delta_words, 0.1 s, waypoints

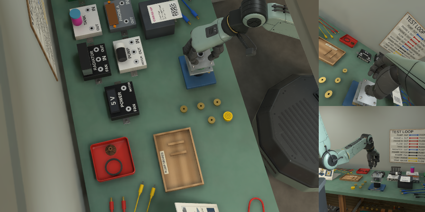R 153 1399 693, 0 100 0, -100 0 -8, 31, tips 20 31 148, 31 81 150, 8 82 150, -13 48 79. Base. Camera 1591, 1 94 35, 100 -1 0

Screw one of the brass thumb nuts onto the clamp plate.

R right 1 down 5 near 27 ccw 2 close 4t500505499i500497499m500497500r500500500 B499500500
